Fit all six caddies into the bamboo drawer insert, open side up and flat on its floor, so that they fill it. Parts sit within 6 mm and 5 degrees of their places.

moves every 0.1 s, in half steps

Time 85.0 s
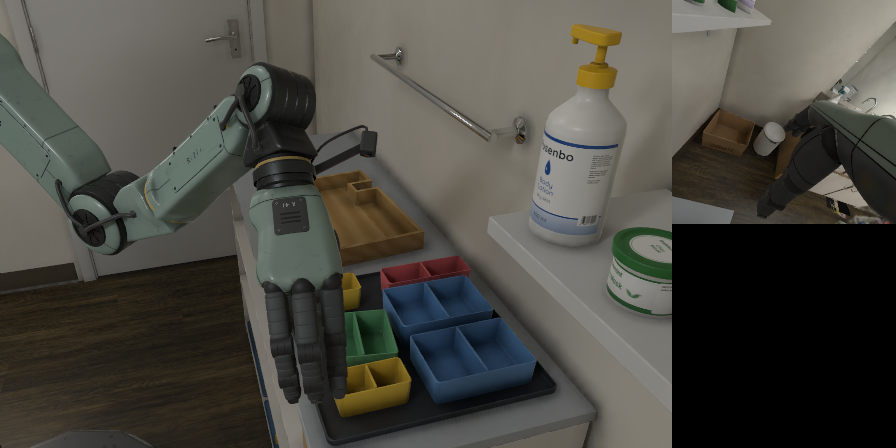C529 R496600365509599493510492401115t519487648i527625649m505626650r484626645e419594428

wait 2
Ri501500500m501500500r500488501
Ri502500500m502500500r500451492
Ri503500500m502500500r502430465
Rm502500500r503441438
Rr504472445
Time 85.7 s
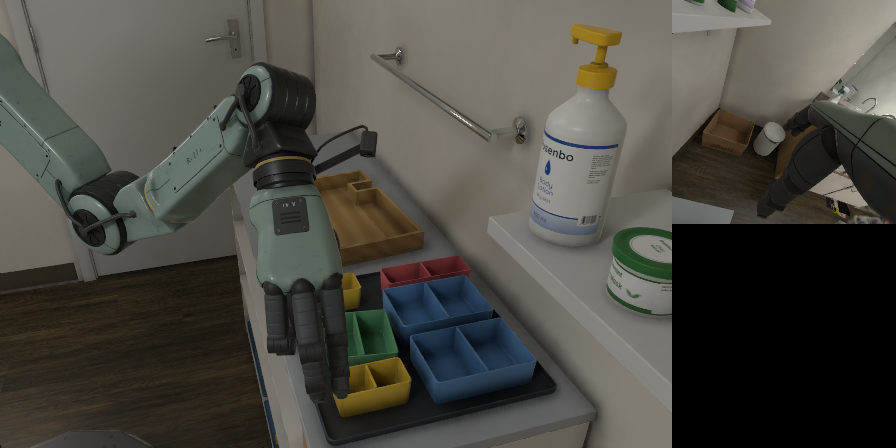C529 R496600365509599493510492401115t519487647i530625649m507626650r485554610e419594428

hold
Rr500500491
hold
B505500495
B517500483
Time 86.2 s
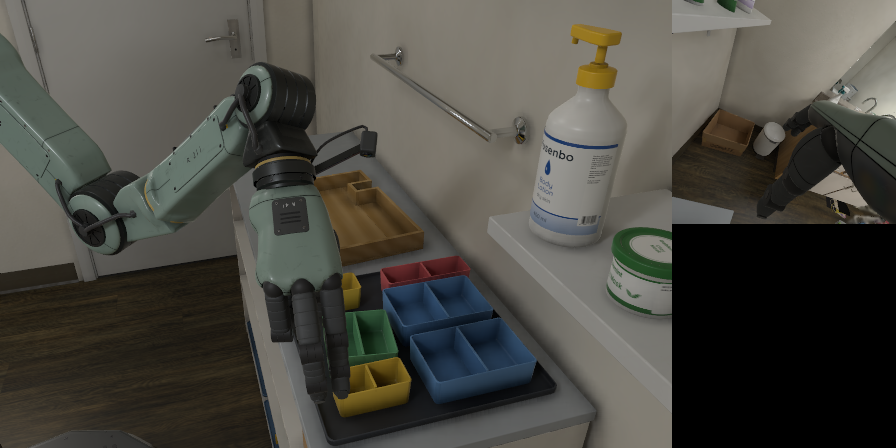C529 R496599365509599493510492401115t519487647i530625649m508626650r487548580e420594428

B530499468
R506504500 B538499460
B537499462
B528499470
R494496498 B514500484
